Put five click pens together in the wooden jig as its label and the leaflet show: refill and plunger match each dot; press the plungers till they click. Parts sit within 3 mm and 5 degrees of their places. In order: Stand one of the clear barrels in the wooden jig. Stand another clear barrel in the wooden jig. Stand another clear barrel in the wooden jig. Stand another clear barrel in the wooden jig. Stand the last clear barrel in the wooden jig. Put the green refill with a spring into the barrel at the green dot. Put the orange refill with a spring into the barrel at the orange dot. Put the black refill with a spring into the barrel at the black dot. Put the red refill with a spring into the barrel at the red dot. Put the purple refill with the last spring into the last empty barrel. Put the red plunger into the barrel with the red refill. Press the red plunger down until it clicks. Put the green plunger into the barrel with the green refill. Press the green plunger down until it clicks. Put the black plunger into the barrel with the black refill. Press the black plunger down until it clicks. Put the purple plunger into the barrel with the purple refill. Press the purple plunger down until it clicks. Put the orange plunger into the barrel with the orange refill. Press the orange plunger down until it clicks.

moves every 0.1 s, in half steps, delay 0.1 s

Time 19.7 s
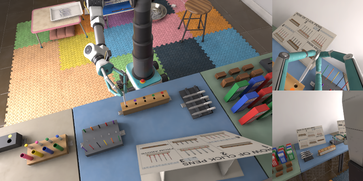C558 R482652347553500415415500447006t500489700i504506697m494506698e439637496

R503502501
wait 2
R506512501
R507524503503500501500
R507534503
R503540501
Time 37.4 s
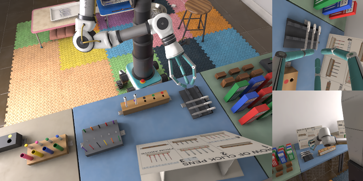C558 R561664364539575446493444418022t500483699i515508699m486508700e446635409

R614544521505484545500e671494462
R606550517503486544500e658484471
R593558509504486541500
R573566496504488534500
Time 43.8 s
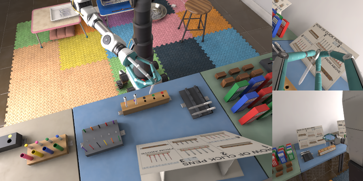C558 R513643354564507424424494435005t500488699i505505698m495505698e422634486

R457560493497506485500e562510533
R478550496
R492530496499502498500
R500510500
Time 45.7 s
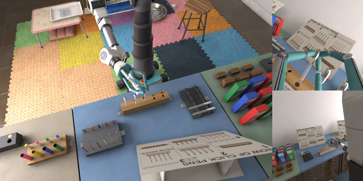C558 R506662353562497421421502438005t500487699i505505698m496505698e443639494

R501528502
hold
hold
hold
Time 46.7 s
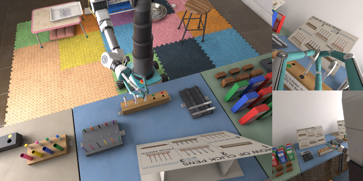C558 R506666353562497421421502438009t500485699i507506698m494506698e444639493

Rt500497500i503501500m497501500
Ri504502500m496502500
Rt500499500i505502501m495502501
Rt500501500i505501501m495501501
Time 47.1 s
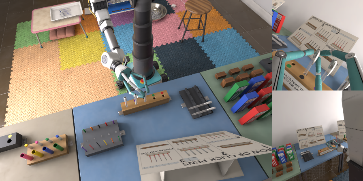C558 R506666353562497421421502438016t500482699i510508698m490508698e444639493

Rm496500501
hold
hold
Rt500499500
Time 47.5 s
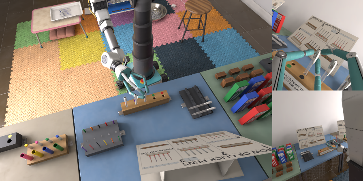C558 R506666353562497421421502438020t500483699i514508699m486508699e444639493

hold
R494498509
R480488528e482482530
R477466540500498507500e459470543
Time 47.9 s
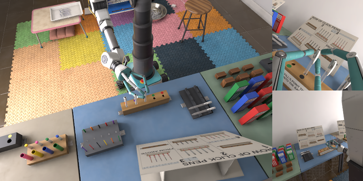C558 R505666355562497421421502438021t500482699i514508699m486508699e444639495

R487436541500494517500e427458538
R512416528500490529500
R536414514502488538500
R558430504502486542500
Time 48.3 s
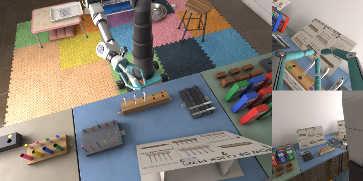C558 R505654360565507424425492435021t500482699i514508699m486508699e430632498

R573452496502486545500
R584472491502484545500e333456297
R589488488500484546500e364452256
R589500488501484548500e405452240
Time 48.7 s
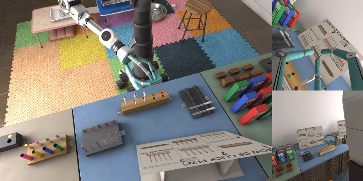C558 R517648360567522429433476429021t500482699i514508699m486508699e409628480

R586508487501486548500e454456247
R586512487504486548500e503472275
R587516489504486548500e542490311
R590520494505484550500e574506342
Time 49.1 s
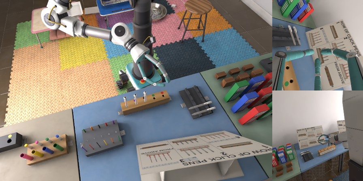C558 R533651357563542435449459424021t500482699i514508699m486508699e403624434

R593522497504484551500e597518365
R597526499504484548500e616524383
R599530502504484548500
R601534506504484548500
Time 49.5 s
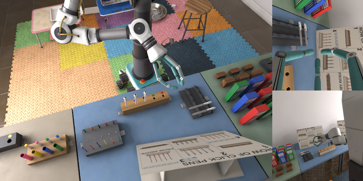C558 R548656357554560441469449420021t500482699i514508699m486508699e421629414

R602536507504484548500
R603538509504484548500e654510430
R603538509503486547500e657500438
R602540510503486547500e659492446
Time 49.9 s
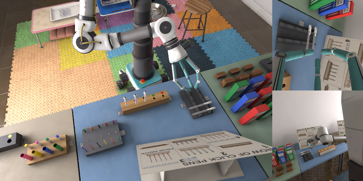C558 R564663358541574447492445417021t500482699i514508699m486508699e447632403

R602542510503486547500e659486456
R598548505503486547500
R592554500502486542500
R575564492503488537500
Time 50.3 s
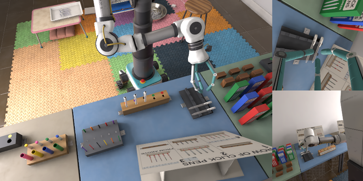C558 R580672359524583450513447417021t500482699i514508699m486508699e474630398

R556572486502490528500
R536562485501494519500
R518540490
hold
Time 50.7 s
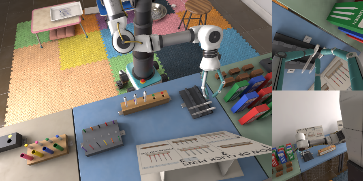C558 R587682356514587452524450417021t500482699i514508699m486508699e486628398

hold
R501502502
hold
R503504501
R505516494
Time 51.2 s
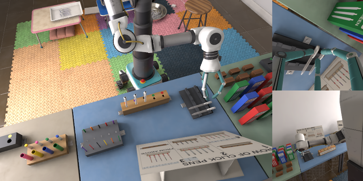C558 R587683356514586452524450417021t500482699i514508699m486508699e486628398

R507530485e506492491
R507536483
R507532485
R505526489
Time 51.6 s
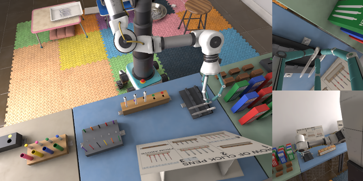C558 R587687354514586452524450417021t500482699i514508699m486508699e487628398

R504522492
R503516493
hold
hold
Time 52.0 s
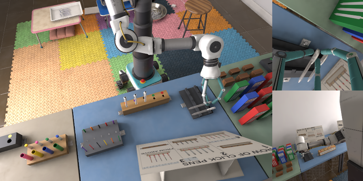C558 R588690352514587452524450417021t500482699i514508699m486508699e488628398

Rt500503500i499499500m502499500
Rt500505500i497498500m504498500
Rt500505500
Rt500505500i497498500m504497500
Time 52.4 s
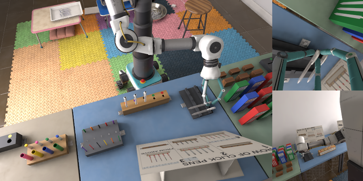C558 R588690352514586452524450417016t500486700i512507699m488508699e488628398

Rt500499500i496498500m504497500
Rt500499500i501500500m504496500
Rm504496500
Rm504497500
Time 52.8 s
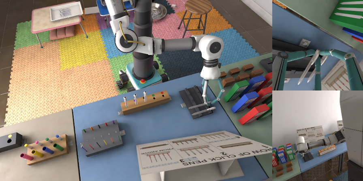C558 R588690352514586452524450417013t500485700i511507699m491506700e488628398

Rt500504499i496498499m503497499
Rt500508497i490495497m507495496
Rt500510496i489493496m509494495
Ri494495498m507493496
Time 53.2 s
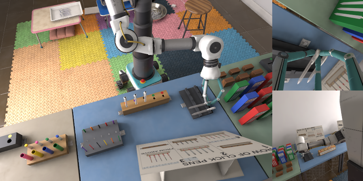C558 R588690352514586452524450417006t500487699i506505698m496505698e488628398

Ri494495498m507493497
Rt500508498
Ri494494497m506493497
hold
